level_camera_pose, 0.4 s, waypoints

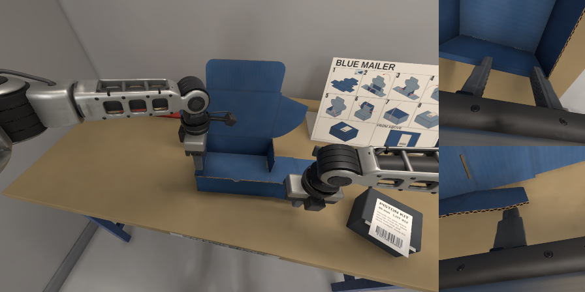R 212 466 205, 1 99 11, 99 0 -10, 0. L -55 415 322, 0 100 0, -6 0 -100, 55. Base. Head 0 49. Camera 523, 0 75 66, 100 0 0
R553617301501599511599500490000 L486604330500600500494500400055 B500500500 E500500

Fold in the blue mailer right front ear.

R554619317501600509599500490000 L486607331500600499494499400056
